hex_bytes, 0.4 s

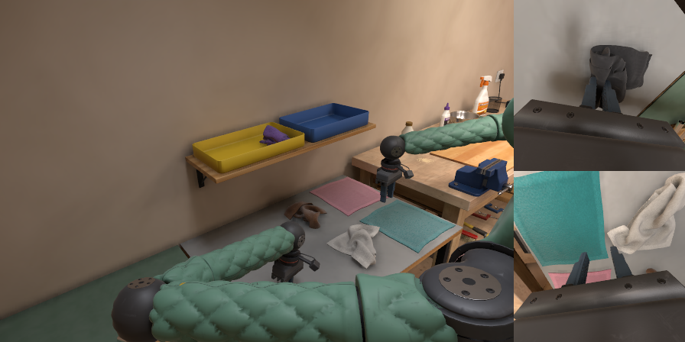R 466 694 1145, 0 100 0, -76 0 -65, 40. L 41 830 809, -10 99 -12, -63 -16 -76, 12. Camera 856, -3 43 90, 100 6 0

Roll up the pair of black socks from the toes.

7F28048088008007FFA1180C8477BB8F17F77CFF16
